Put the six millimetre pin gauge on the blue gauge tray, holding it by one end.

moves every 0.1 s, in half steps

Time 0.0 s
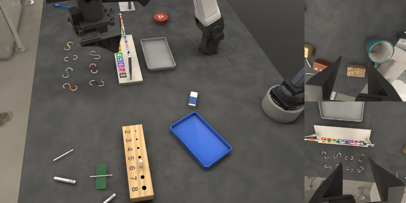C551 R473613393500600499537499407075 L528615255499600500538501407075

R500500500500500500460
R505500483499502504460
R513500458497504510466
R524500428496506520500
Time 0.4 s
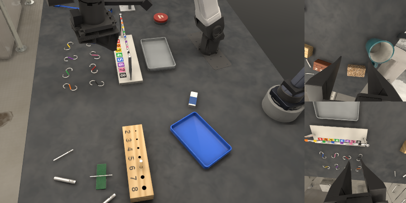C551 R475613388497600498536500407030 L528615255499600500538501407075

R536498404494508525500
R544500390495508530500
R548502385494510532500
R550504379494510532500
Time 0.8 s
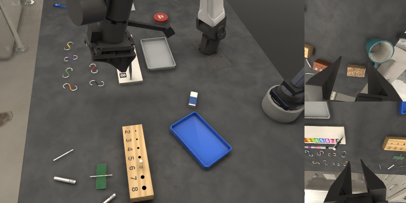C551 R483613368478597495531502405030 L528615255499600500538501407075

R548506379492510531500
R548508379492510531500
R549514381494510532500
R549516381494512534500
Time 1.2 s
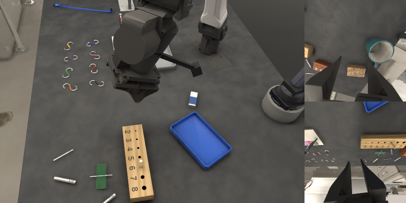C551 R491614348461592493525503403030 L528615255499600500538501407075

R546518384493512537500
R543518388490512539500
R539522393491512541500
R532522403491512543500
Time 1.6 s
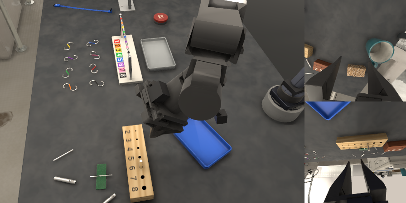C551 R500619324436577492516503401030 L528615255499600500538501407075

R522524417491512543500
R510522440490512539500
R501520463492510533500
R498514480495508524500
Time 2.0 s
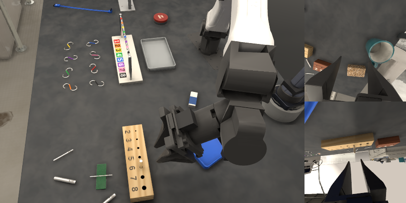C551 R502622314420559493509501400030 L528615255499600500538501407075

R497510491497506516500
hold
R496504499498502506500
hold
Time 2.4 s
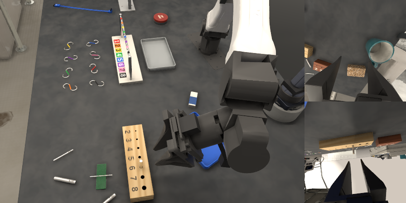C551 R501623313417555494507500400030 L528615255499600500538501407075

hold
R498500499
hold
R498500499499500502492
R494504500498502499500
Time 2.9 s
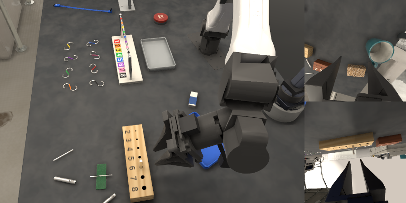C551 R501624313417555494507500400022 L528615255499600500538501407075

R485510502496502499500
R479516502494502498500
R474522502493504496500
R473524500493504496500
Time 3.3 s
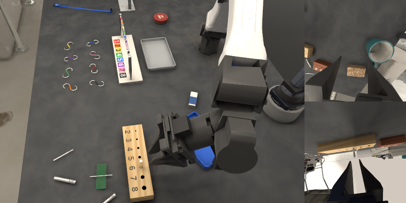C551 R498627314417556495505498400022 L528615255499600500538501407075

R473524498491504495500
R478524497493502496500
R484520497495502496500
R489512496
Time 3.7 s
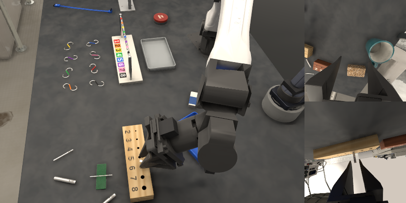C551 R493630314418557494503493400022 L528615255499600500538501407075

R494508498
R499506497
hold
hold
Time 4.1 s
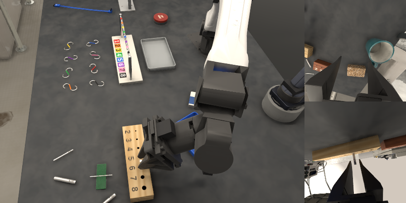C551 R493631314418557494502493400022 L528615255499600500538501407075

R501502498500500500478
hold
hold
hold
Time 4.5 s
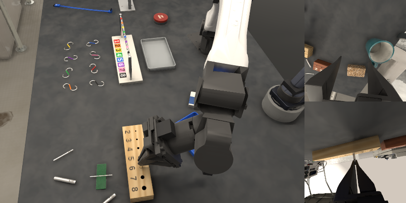C551 R493631314418557494502493400005 L528615255499600500538501407075

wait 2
R499494497
R499482497
R501470498
R501462498499500497500
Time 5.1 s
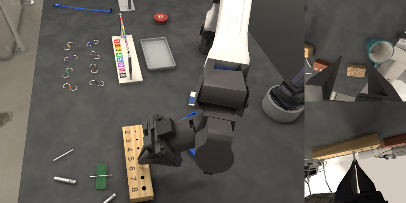C551 R493628314418557494502493400005 L528615255499600500538501407075

R502462501497502489500
R506470502496504478500
R515476507495506467500
R524482511493508460500
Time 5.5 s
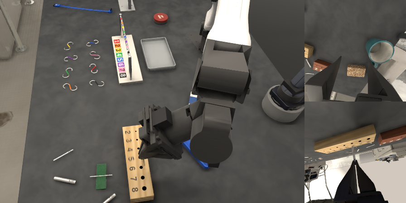C551 R494622314425566495499491400005 L528615255499600500538501407075

R536488519495508456500
R545494524495508455500
R552496527495510455500
R556498528493510456500
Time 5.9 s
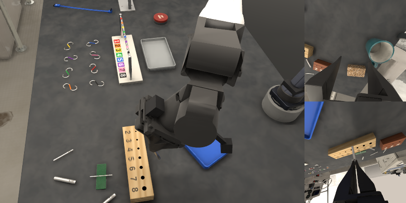C551 R501621318447584496491490401005 L528615255499600500538501407075

R562500530493510456500
R565506533495510456500
R565512533495510456500
R567516533495510456500
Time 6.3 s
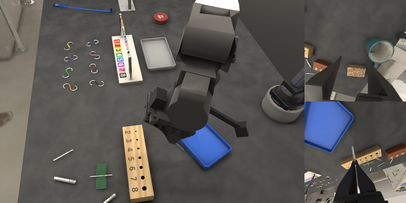C551 R513623324472596496482490402005 L528615255499600500538501407075

R567520533495508456500
R564522530493508456500
R559524527493510456500
R554526523493510456500
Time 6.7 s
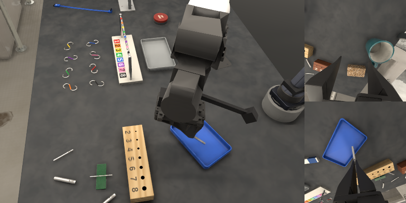C551 R525627330500600493475494403005 L528615255499600500538501407075

R545530518494510458500
R538532514494510458500
R527530508495510463500
R517528505495508469500
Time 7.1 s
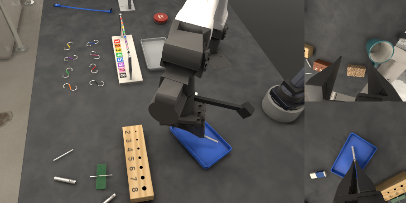C551 R532633334525596490468498405005 L528615255499600500538501407075

R510520503496504480500
R506512502498502487500
R502504501
R500502500499500496500
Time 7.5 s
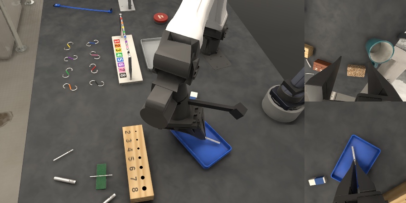C551 R533635334534593488466500406005 L528615255499600500538501407075

R500500500499500497500
R500500500
hold
hold
R503504499499508491500
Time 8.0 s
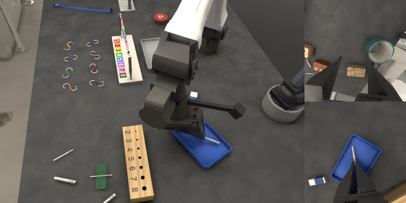C551 R533636334535593488466500406005 L528615255499600500538501407075

R503508499499514483500
R503510499500516481500
R503510499498512485500
hold
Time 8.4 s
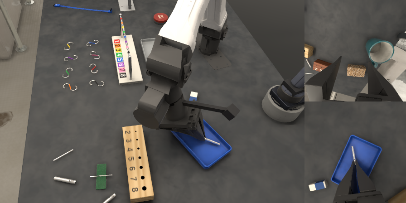C551 R533637334542589484458504409005 L528615255499600500538501407075

R500506500
hold
hold
hold
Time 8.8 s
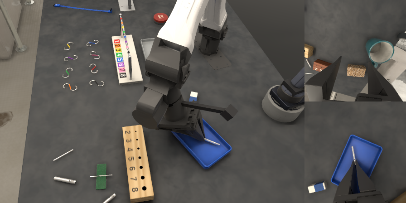C551 R533638335543589484458504409005 L528615255499600500538501407075

R501500498501502498521
hold
hold
hold
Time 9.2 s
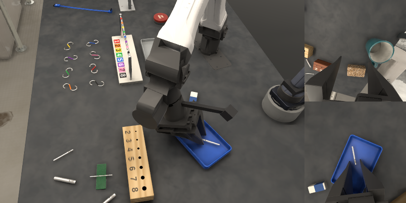C551 R533638335543589484457504410026 L528615255499600500538501407075

R499494497500502500500
R499482497501502503500
R496462499503500511500
R496440501507500523500
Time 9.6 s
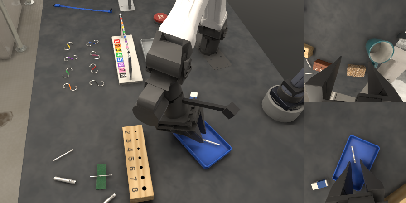C551 R533635334541590484457504410026 L528615255499600500538501407075

R495426503511500533500
R494418505514502536500
R494426506513502533500
R496442507511500526500
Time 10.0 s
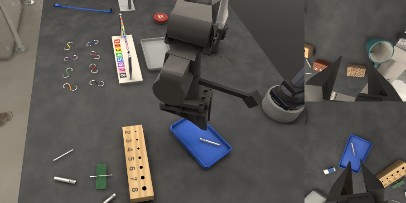C551 R532621334521597491456501410026 L528615255499600500538501407075

R498464506507500517500
R499482502
R499492502
hold
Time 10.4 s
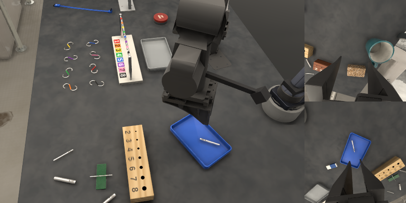C551 R532617335514599494456501410026 L528615255499600500538501407075

hold
hold
hold
hold
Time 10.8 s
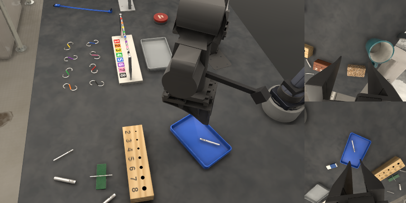C551 R532617335514599494457501410026 L528615255499600500538501407075

hold
hold
hold
hold
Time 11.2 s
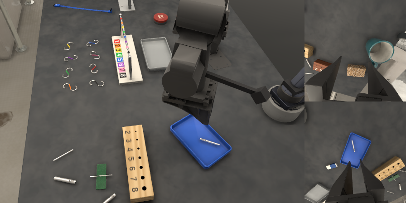C551 R532617335514599494457501410026 L528615255499600500538501407075

done
